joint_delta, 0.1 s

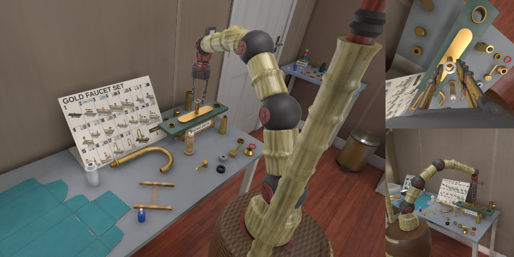R joints 22 31 15 66 0 68 -150, 686 -268 215, 0 0 -100, -79 -61 0, 36. Torso joints 115. Base. Camera -109 563 818, 57 -59 -57, -67 -74 9

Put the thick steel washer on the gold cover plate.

R500501503502499491503490 B500500500
